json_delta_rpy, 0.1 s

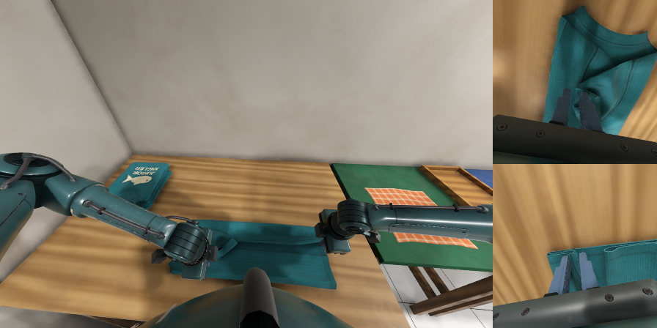R 389 -228 809, 22 0 -98, -98 2 -22, 16. L 310 133 814, 22 0 -97, 97 -1 22, 16. Base. Head 3 39. Camera 115 4 1342, 78 4 -63, 5 -100 0

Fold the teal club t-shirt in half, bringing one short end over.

{"right": {"position": {"x": -6.4, "y": 0.0, "z": 0.4}, "rotation": {"roll": 0.2, "pitch": 2.3, "yaw": 0.0}}, "left": {"position": {"x": -6.9, "y": 0.0, "z": 1.0}, "rotation": {"roll": 0.1, "pitch": 2.0, "yaw": 0.0}}}
